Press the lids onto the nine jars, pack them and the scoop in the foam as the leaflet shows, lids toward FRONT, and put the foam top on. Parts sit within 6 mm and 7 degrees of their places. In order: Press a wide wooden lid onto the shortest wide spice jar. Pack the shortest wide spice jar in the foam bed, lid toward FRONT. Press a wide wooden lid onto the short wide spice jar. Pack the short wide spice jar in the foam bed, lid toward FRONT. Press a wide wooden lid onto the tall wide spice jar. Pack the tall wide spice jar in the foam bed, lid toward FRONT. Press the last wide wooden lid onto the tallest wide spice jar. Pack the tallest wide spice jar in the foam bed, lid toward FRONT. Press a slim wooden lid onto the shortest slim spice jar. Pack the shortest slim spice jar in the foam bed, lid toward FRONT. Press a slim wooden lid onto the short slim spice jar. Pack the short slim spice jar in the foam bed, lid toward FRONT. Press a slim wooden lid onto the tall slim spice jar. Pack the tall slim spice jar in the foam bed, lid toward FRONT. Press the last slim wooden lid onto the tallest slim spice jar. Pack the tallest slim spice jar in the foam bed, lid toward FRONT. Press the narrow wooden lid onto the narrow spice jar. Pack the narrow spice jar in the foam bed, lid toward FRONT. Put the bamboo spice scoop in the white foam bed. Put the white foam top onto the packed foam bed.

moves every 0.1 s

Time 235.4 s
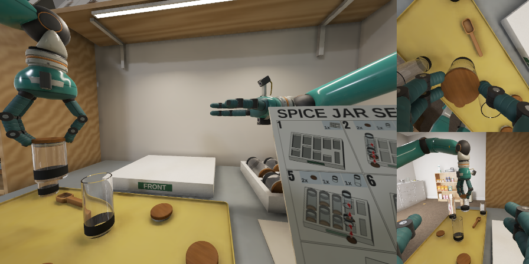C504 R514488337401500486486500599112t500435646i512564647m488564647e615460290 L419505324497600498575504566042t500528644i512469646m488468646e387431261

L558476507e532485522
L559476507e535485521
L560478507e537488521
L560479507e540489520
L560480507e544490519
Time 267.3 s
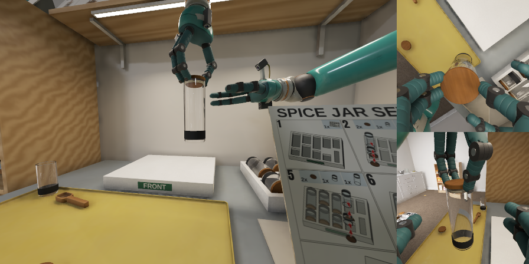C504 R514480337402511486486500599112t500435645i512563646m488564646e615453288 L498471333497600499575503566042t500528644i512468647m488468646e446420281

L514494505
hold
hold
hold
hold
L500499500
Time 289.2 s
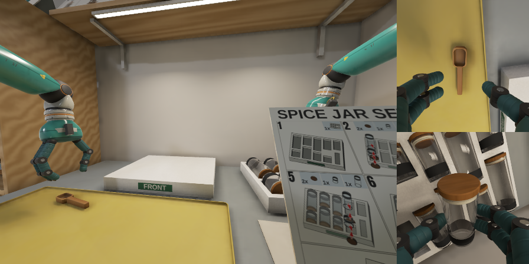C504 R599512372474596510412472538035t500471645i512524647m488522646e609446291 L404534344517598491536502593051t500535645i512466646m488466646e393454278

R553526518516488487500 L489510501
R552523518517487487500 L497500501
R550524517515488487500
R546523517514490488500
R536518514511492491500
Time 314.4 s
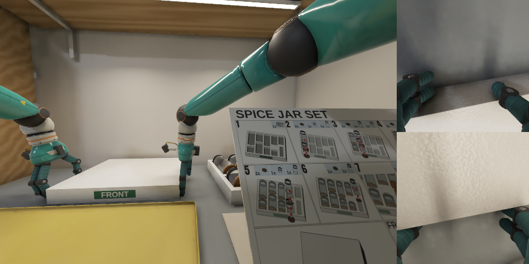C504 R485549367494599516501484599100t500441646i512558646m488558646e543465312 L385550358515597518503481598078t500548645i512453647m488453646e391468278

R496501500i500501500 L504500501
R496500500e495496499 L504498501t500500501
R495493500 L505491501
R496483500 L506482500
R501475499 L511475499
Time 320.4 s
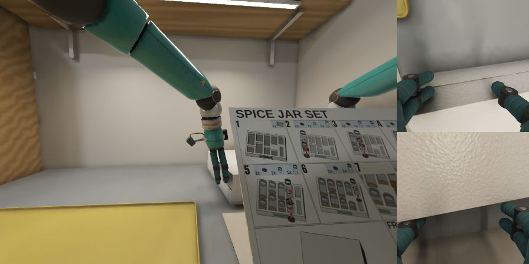C504 R617533375494598518492482598101t500440646i512558646m488558646e612459293 L514537357516596521494480598077t500548646i512453647m488453647e458454293

R504463501 L491486499
R503450501 L493472499e493476495
R501446500 L496459499e495472494
R500448501 L497451499
R500459501 L498449500
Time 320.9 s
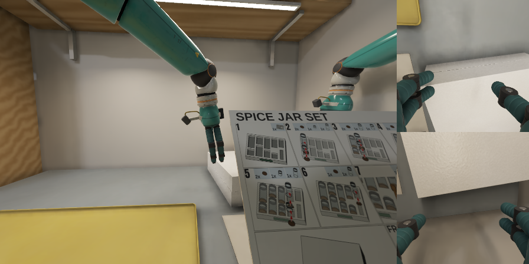C504 R618508376494598518493482598101t500440646i512558646m488558646e611450291 L511519356516596521494479598077t500548646i512453647m488453647e454443291

R500473500 L498454500
R501485500 L498461500
R500495500 L499473500
L500487500
hold
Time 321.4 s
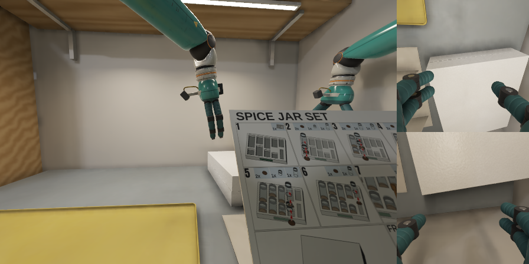C504 R618502375494598518493482598101t500440646i512558646m488558646e610448291 L511504356516596521494480598077t500548646i512453647m488453647e453435288

hold
hold
hold
hold
hold
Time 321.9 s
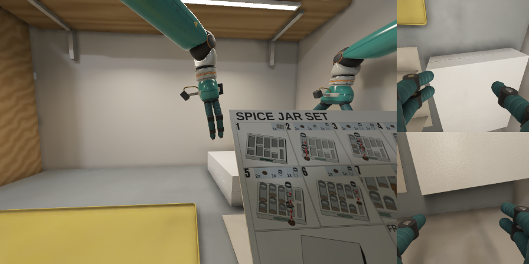C504 R618502375494598518492482598101t500440646i512558646m488558646e610448291 L511504356516596521494480598077t500548646i512453647m488453647e453435288

hold
hold
hold
hold
hold
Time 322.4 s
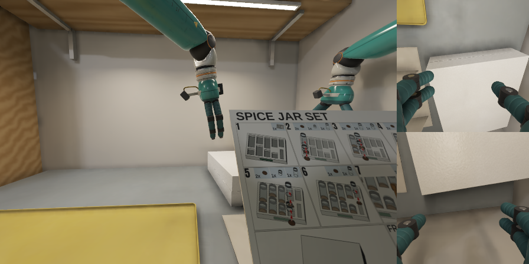C504 R618502375494598518492482598101t500440646i512558646m488558646e610448291 L511504356516596521494480598077t500548646i512453647m488453647e453435288

done
